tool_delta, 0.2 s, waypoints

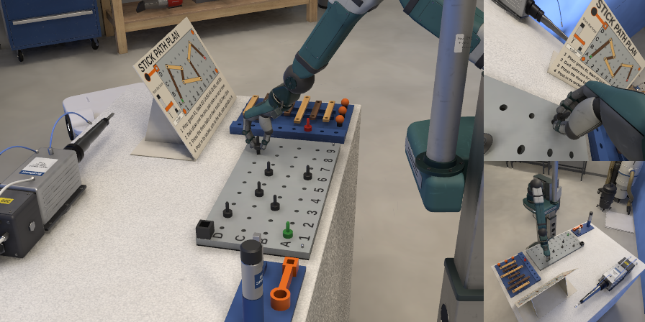R 14 823 1560, -1 100 1, -80 -1 60, 14, tips 15 32 124, 24 60 125, 6 61 125. Base. Camera 1774, -2 49 87, 100 4 0

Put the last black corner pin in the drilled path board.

R500500506501500500486t502517494i498491497m500491496 B500500499
